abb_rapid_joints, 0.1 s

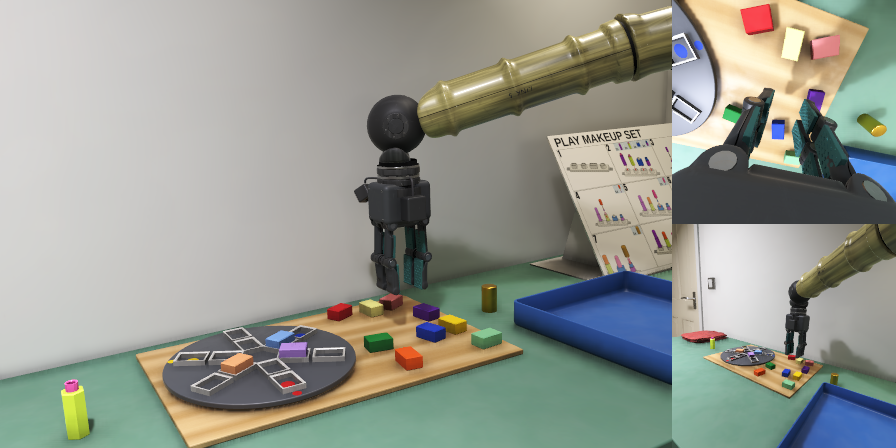R joints 112 32 60 86 111 74 56, 850 -164 87, -1 0 -100, -19 -98 0, 36. Torso joints 498. Camera 142 492 371, 78 -59 -20, -61 -79 -5
MoveAbsJ [111.6,32.3,59.8,85.5,110.7,74.3,56.4], vmax, fine, tool0;
g_MoveTo 36.2;
Set_torso [498.4];

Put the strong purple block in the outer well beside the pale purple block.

MoveAbsJ [111.0,35.1,59.3,85.3,109.4,74.5,47.7], vmax, fine, tool0;
